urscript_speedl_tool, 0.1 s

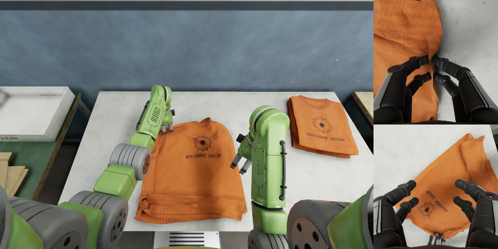R 215 630 245, 0 100 -1, -57 0 -82, 69, tips 19 -43 147, 18 43 146, -18 43 146, -18 -43 146. L -105 782 478, 0 100 0, -27 0 96, 0, tips 19 -1 146, 18 -17 146, -18 -14 146, -18 2 147. Base. Head 0 57. Camera 816, 0 84 54, 100 0 0

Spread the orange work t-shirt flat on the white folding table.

speedl(in_tool([0.002, 0.003, -0.001, 0.00, 0.00, 0.00]), a=5) # right
rq_move(114) # right
set_thumb([0.000, 0.000, 0.000]) # right
set_index([0.000, 0.000, 0.000]) # right
set_middle([0.000, 0.000, 0.000]) # right
set_ring([0.000, 0.000, 0.000]) # right
speedl(in_tool([-0.001, -0.021, -0.113, 0.00, 0.00, 0.00]), a=5) # left
rq_move(255) # left
set_thumb([0.000, 0.000, 0.000]) # left
set_index([0.000, 0.000, 0.000]) # left
set_middle([0.000, 0.000, 0.000]) # left
set_ring([0.000, 0.000, 0.000]) # left
set_base([0.000, 0.000, 0.00])
set_head([0.00, 0.00])
